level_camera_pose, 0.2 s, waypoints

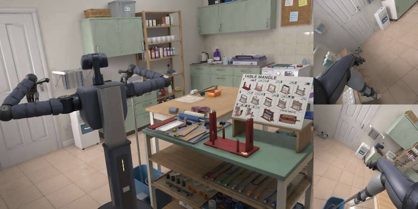R -327 409 2216, -17 97 16, -53 -23 82, 96, tips 15 -12 123, 21 106 124, 4 106 125, -13 107 122, -28 104 102. L -897 401 1756, 0 100 0, 56 0 -83, 96, tips 15 12 123, 21 -106 124, 4 -106 125, -13 -107 122, -28 -104 102. Base. Camera 701, -2 26 97, 100 8 0
R418602804483597516447477582096t500500500i500500500m500500500r500500500l500500500 L276600689500600500556500417096t500500500i500500500m500500500r500500500l500500500 B500500500

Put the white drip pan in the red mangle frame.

R419602804482597516447477582096 L276600688499600500556500417096 B537500500
